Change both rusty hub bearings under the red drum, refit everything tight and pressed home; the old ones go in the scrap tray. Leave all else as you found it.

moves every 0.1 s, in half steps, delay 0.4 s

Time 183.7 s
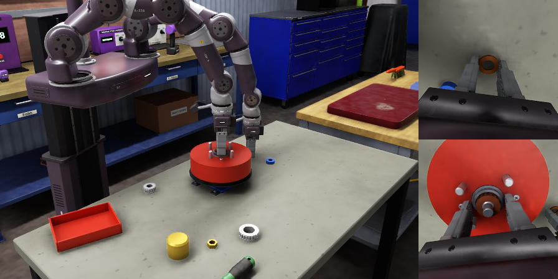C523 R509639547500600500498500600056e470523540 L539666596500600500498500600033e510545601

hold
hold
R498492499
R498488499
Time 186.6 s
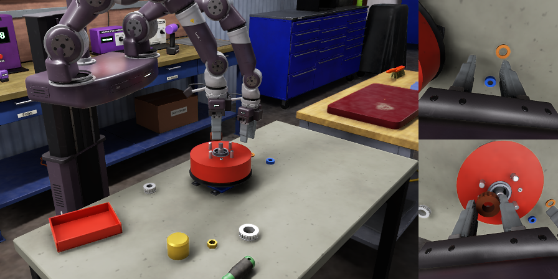C523 R502622536501600500500500600040e462507533 L534644587493600498568506573042e506525596

R419520426498506500500 L476464460485570497500
R414522432500506500500 L474468457487570497500
R409524437500504500500 L473472453488570494500
R406522442498504500500 L474476449490570492500
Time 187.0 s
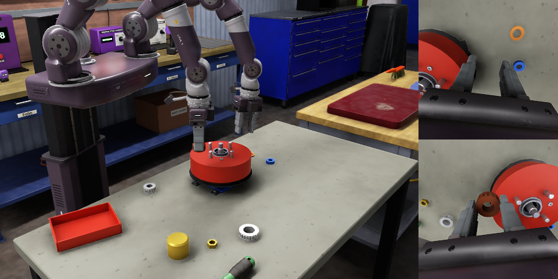C523 R487625518500600500503500600040e457504521 L530634580489599493596513527042e502517594

R404520448498504500500 L471478447490568492500
R401520453500506500500 L468480444490568492500
R400520458500506500500 L469482448492558492500
R399520462500504500500 L474488461494542493500
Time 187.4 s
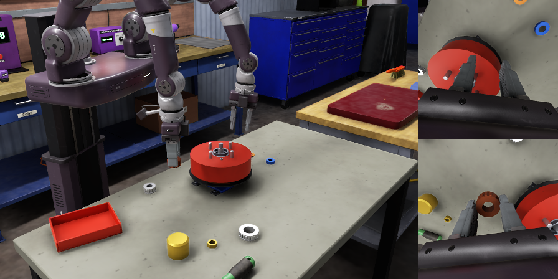C523 R468630503501600500506500600040e452504509 L524628569489599491596508472042e497512589

R399518464500504502500 L484492475497526497500
R397516464499504502500 L493496489
R394518469498506500500 L500498500498502500500
R395518471
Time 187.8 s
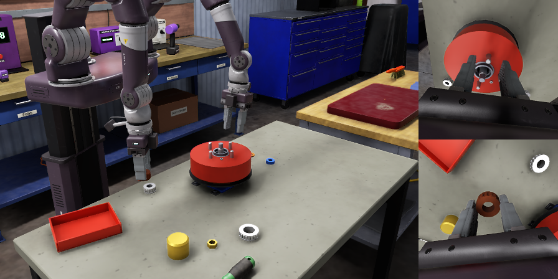C523 R446635493501600501510499599040e443507495 L518625558490599490575501434042e491509583

R399516472499504502500
R403514473499504502500
R417512480
R439510485499502502500 L499498502
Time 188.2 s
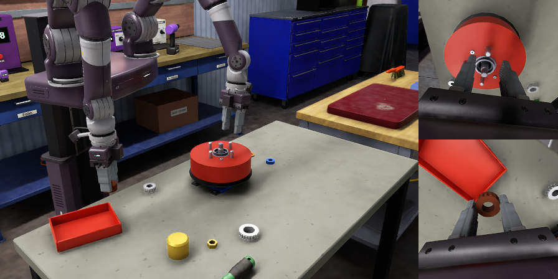C523 R424639485502600501513499599040e425512480 L518624556490599489572500431042e491510582

R465504492
R485500497
hold
hold
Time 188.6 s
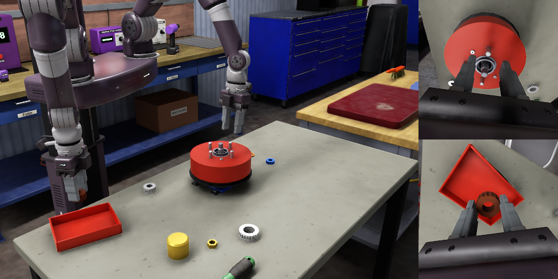C523 R406642480501600500516500599040e406515473 L517624556490599489572500431042e491510582

hold
hold
R499498504
hold
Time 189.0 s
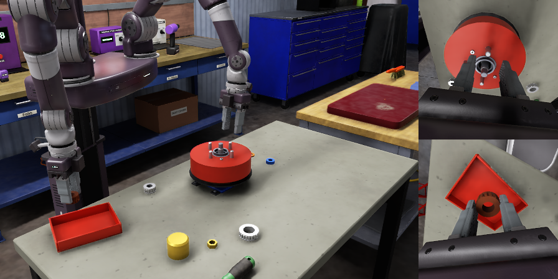C523 R404642480500600500516500599040e405515472 L518624556490599489572500431042e491510582

R501498504 L499498504
hold
hold
hold
R498522482
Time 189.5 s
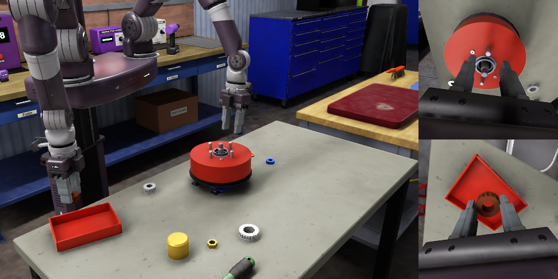C523 R404642480500600500516500599040e405515472 L517624556490599489572500431042e491510582

R498546464
R500564465 L498500500
R500572475
R499562488
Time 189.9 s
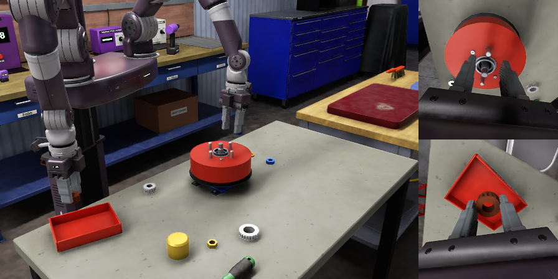C523 R404644478500600500516500599040e405517471 L517624557490599489572500431042e491509582

R498542500
R499528504
R499518504
hold
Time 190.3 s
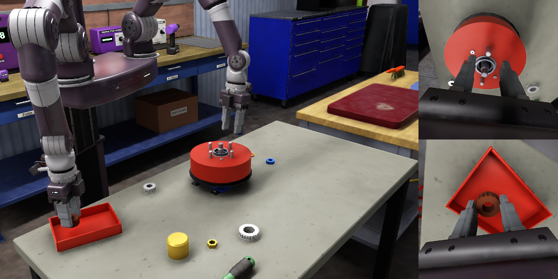C523 R404659472500600500516500599040e405532466 L517625556490599489572500431042e491510582

hold
R500496502
hold
hold
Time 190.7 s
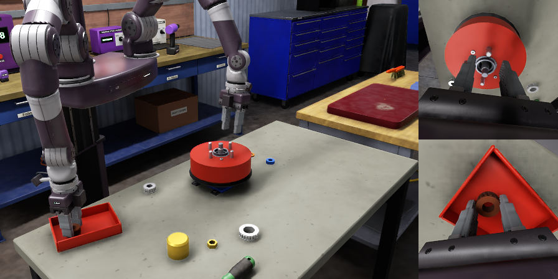C523 R404664472500600500516500599040e405537465 L517624556490599489572500431042e491509582

R499498502
R499498502500502500510
R499498502500502500509
R499498502500500500500
hold
R499494502
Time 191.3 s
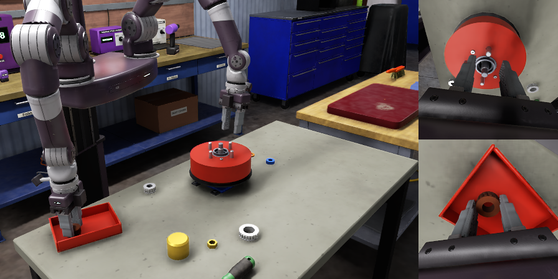C523 R405664472500600500516500599040e405537465 L517624556490599489572500431042e491509582

R499474502
R501454504
R511444510502496500500
R522444515504492501500
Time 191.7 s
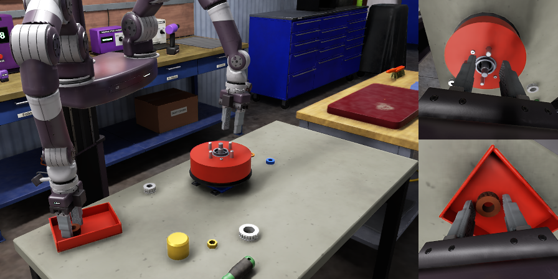C523 R404664472500600500516500599049e405536465 L517624556490599489572500431042e491510582

R545456526509488502500
R569468539511484502500
R580474545509480504500
R583476548507478504500
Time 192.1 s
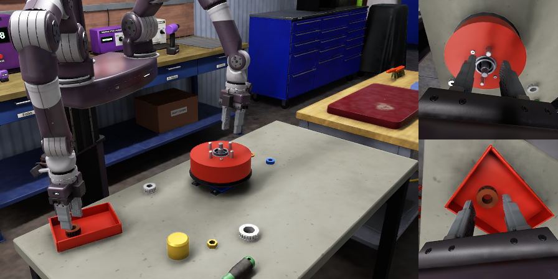C523 R406654473500600501514499599049e408525468 L517624556490599489572500431042e491510582

R584474550503476503500
R584474550500474502500
R581476549500474500500e582478563 Le498500500
R579476547500472500500
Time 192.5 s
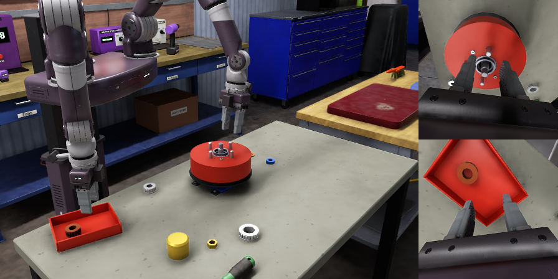C523 R421647481496600507502493600049e428519476 L517625556490599490572500431042e491510582

R577476548500472500500
R576476546498472500500
R564478538500476500500
R555482534500482500500
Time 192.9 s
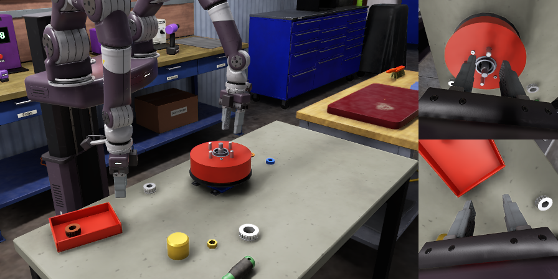C523 R441642493493600506483493598049e446514492 L517624557490599489572500431042e490509582

R549484536500484500500
R545484535502484500500
R541486534503486497500
R540486532503486497500
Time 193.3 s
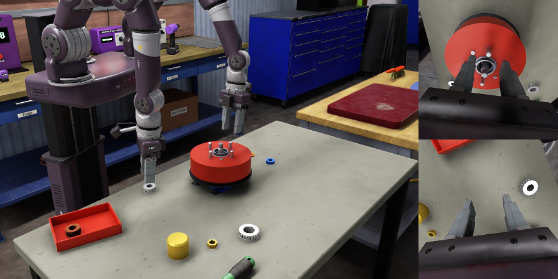C523 R457637503491600504465493593049e455510505 L518625557490599489572500431042e490510582

R538486532503486497500
R551482542506484490500
R568476556509480484500
R577474564508478480500
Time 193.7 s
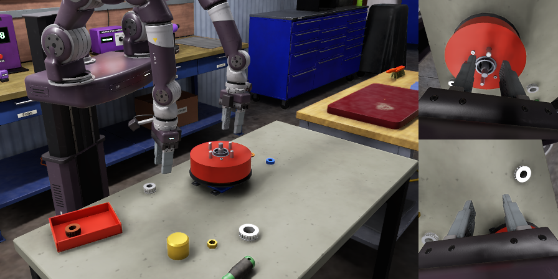C523 R467634510491600503454493589049e458508513 L517624557490599489572500431042e490509582

R577472566508478480500
R575474565506480482500
R570480562505482485500
R554486549504486489500
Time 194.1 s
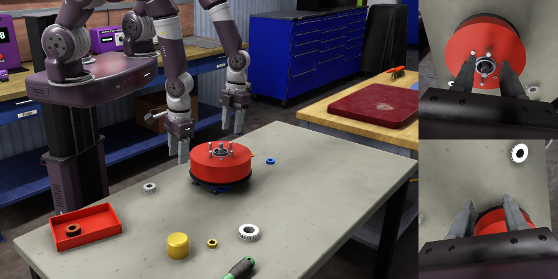C523 R480630520498600506442494581049e458506521 L517625557490599489572500431042e490509582

R537490535503492493500
R519496520501496496500
R506498507
hold
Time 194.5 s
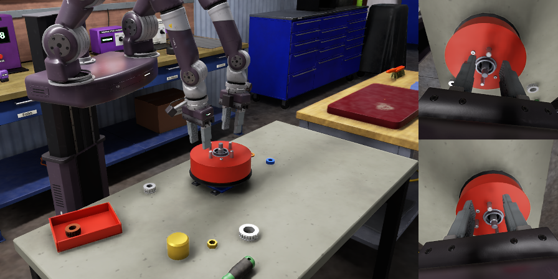C523 R495625534509599510430499571049e459506529 L517624557490599489572500431042e490510582

hold
hold
hold
hold
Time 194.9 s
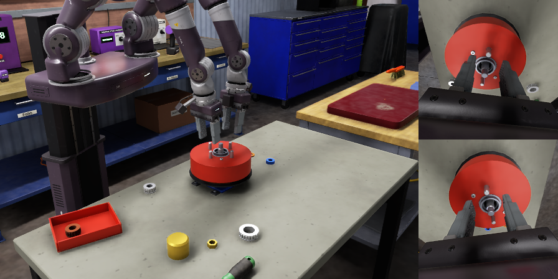C523 R499625538511599511428500569049e459506530 L518625557490599489572500431042e490509582

R498498499
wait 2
R506524507500498500476 L489520490500500500483
R513548511 L484544483
R510560508500500500500 L487556487
R505558503 L494556493
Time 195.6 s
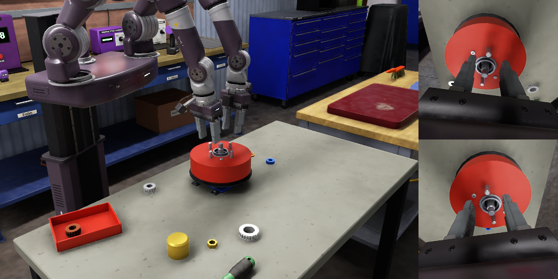C523 R499625537511599511428500569049e459506530 L518625557490599489572500431042e490509582

R499544502 L496544499
R496528501 L496528501
R496514501 L496512501
hold
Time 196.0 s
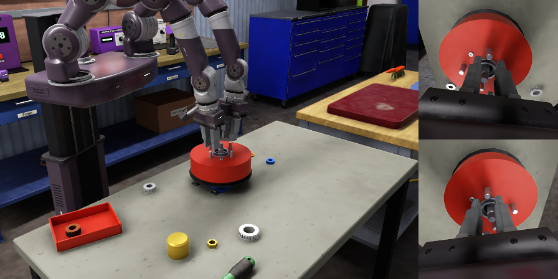C523 R501635539510599511428500569025e464517531 L515634554489599490572500431025e492519579

L498500500
hold
R498502500500500502475 L500500500500500500475
R499502502 L498500499
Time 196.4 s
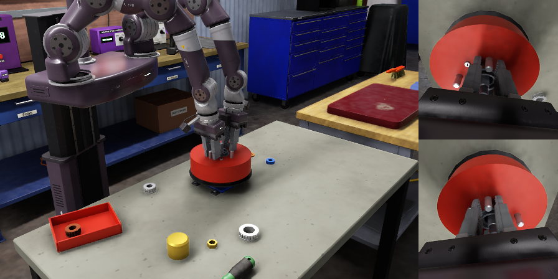C523 R502640539511599511428500569025e465520531 L515640554490599489572500431025e493522578

R503502503 L497500495
R506502509 L490500492
R511502512 L487500489
R513494513 L489492486
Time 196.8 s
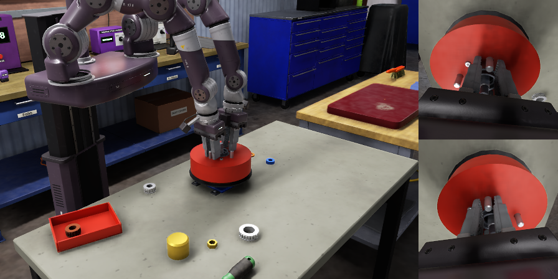C523 R501640539510599510428500569011e466520532 L515640554490599490572500431011e493522578

R515484511 L493484487
R515476511 L493474489
R514466509 L491466490
R512460509 L491458490
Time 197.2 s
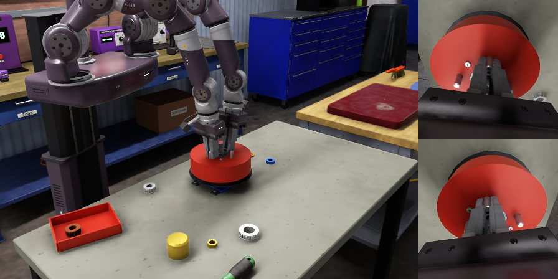C523 R501640539509599509428500569011e466520532 L515640554491599491572500431012e493521577

R511460510 L489458490
R512468509 L491468490
hold
hold
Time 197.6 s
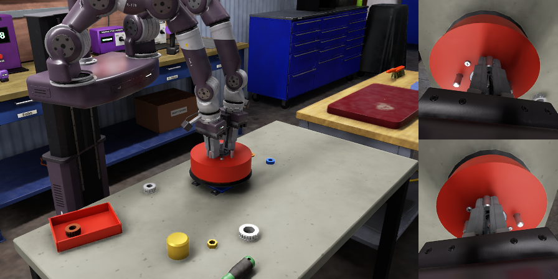C523 R502639539508599510428499569011e465518532 L515638553490599492572502431011e492519577

hold
R514458509 L491458490
R514432509 L491432490
R512410509 L491410490
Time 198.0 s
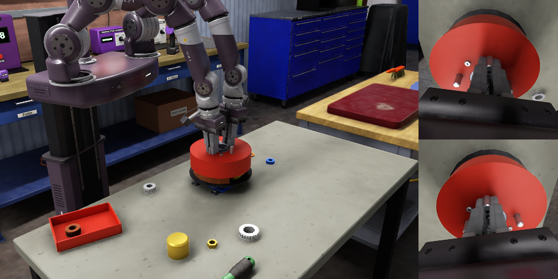C523 R502636539508599510428499569011e465516532 L515635553490599492572501431011e491517578

R510406508 L489406488
R509408504 L488410484
R505420497 L484420477
R493442479 L474442459
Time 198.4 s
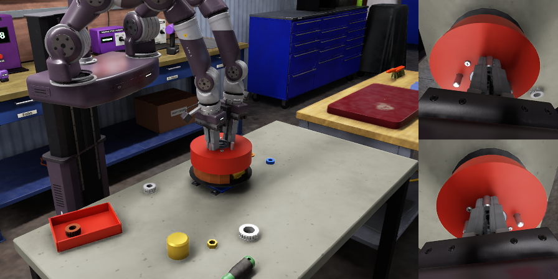C523 R502629539508599509428499569011e461508532 L515628553490599492572501431011e488510579

R480462459 L459464440
R471476445 L450478425
R468480440 L446480418
R465482438 L444482419
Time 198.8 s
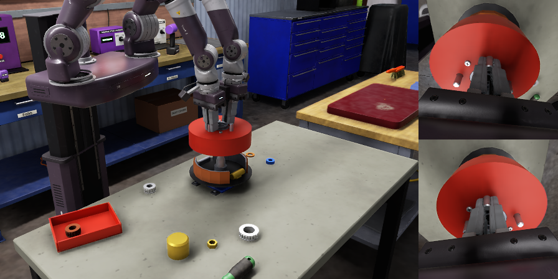C523 R501614537508599509428499569011e455498530 L514613552491599492572501431011e483500581

R466482440503500495500 L445484420
R466488444 L445488422
R468494444 L445494422
R471506445 L447506424
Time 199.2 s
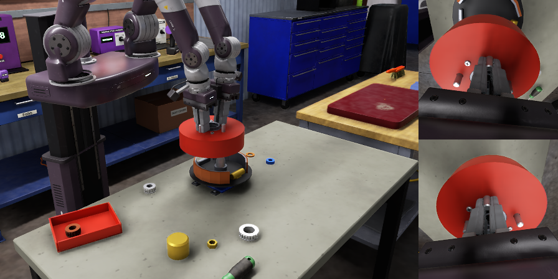C523 R492612523508599510428499569011e449495521 L505611538490599492572502431011e477501573

R473518447 L450518425
R474524449 L450524427
R474524451 L451524429
R477528456 L454528435
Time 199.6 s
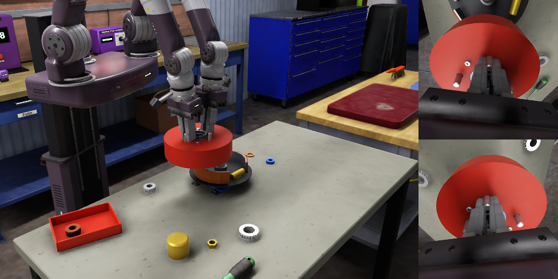C523 R482614509508599510427499569011e445496512 L495613523491599493572502431011e472505564

R481534463 L458536442
R491546478503502495500 L465546457
R502556491 L476556469
R508560498 L482560475
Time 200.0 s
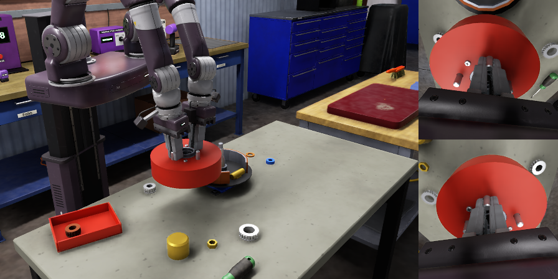C523 R473624495508599510427499569011e444503503 L487623510491599493572502431011e468515555

R508556500 L483556479
R509542502 L483542481
R510524506 L484526483
R512508507 L486510485
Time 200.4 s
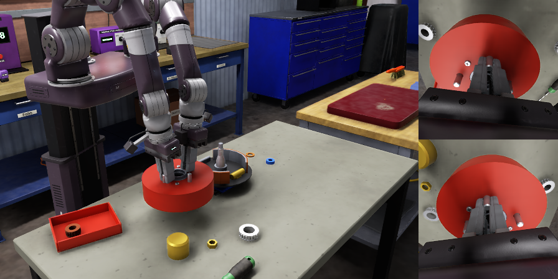C523 R469639489508599510427499569011e446517497 L483638504491599492572501431011e468530549

R514502507 L489502486
R516498507 L491498486
R514502509 L489500488
R509502504507500494500 L494500491
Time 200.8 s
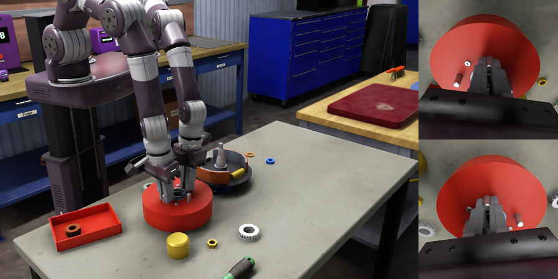C523 R468651488508599509427499569011e447527495 L482650503491599492572501431011e468539547

R506502501 L497500495
L497500497
R504502501
hold
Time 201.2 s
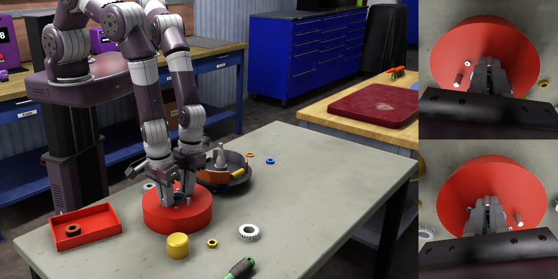C523 R468653488508599508428500569011e447528495 L482652503491599491572500431011e468541547

hold
R504502501503500497514 L497500497497500503521
hold
hold
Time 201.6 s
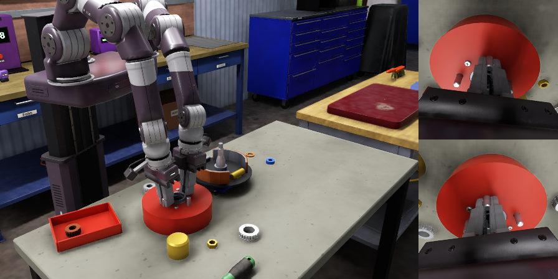C523 R468653488509599509427500569011e446529494 L482652503491599491572500431011e468541547

hold
L500492502
L503484505
L505470505
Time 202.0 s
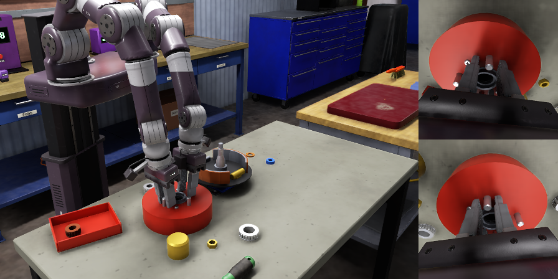C523 R468653488510599510427500569025e446529494 L481652502490599490572500431032e469541547

L503456505
L507448513500496500500
L515444527502488501500
L525444547502480501500
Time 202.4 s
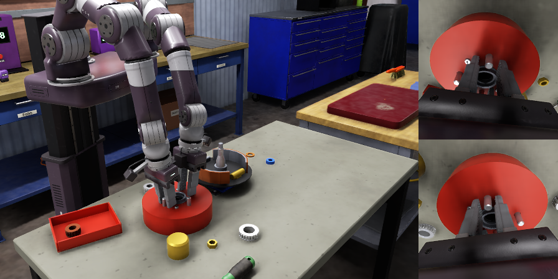C523 R468653488510599511428500569025e445529494 L482650502490599489572500431032e469538548

L538450567503474503500
L545456580509468502500
L546458584514466499500
L548460583517464494500
